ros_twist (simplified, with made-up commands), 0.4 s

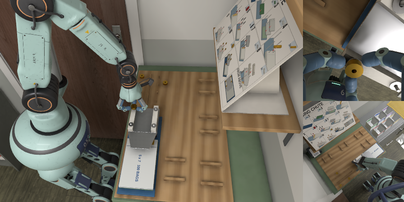R 284 86 96, 0 0 -100, 4 -100 0, 27, tips 0 -21 132, 20 9 133, -19 7 132. Base. Camera 482 -573 932, -12 64 -76, 99 11 -6

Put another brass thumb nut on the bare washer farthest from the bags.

twist: {linear: {x: 0.000, y: 0.006, z: 0.044}, angular: {x: 0.00, y: 0.00, z: 0.05}}
gripper: {position: 0.032}
thumb: {thumb_x: 0.000, thumb_y: -0.007, thumb_z: 0.002}
index: {index_x: 0.002, index_y: 0.005, index_z: 0.000}
middle: {middle_x: -0.003, middle_y: 0.011, middle_z: 0.003}
cmd_vel: {linear: {x: 0.000, y: 0.000}, angular: {z: 0.000}}
